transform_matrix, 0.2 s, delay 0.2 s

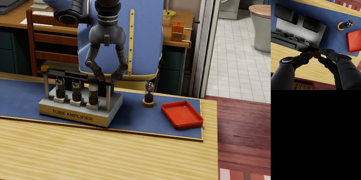R 681 -25 191, 0 1 -100, -1 100 1, 16, tips 0 -19 176, 15 20 178, -15 18 177. Camera 1725 33 725, -87 3 -49, 1 100 5
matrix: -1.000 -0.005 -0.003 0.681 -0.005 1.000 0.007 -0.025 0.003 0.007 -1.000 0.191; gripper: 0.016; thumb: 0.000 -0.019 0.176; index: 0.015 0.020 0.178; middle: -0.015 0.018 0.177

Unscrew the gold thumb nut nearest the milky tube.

matrix: -0.715 -0.700 0.000 0.683 -0.700 0.715 0.007 -0.023 -0.005 0.005 -1.000 0.191; gripper: 0.001; thumb: 0.000 -0.008 0.172; index: 0.015 0.009 0.174; middle: -0.015 0.010 0.174
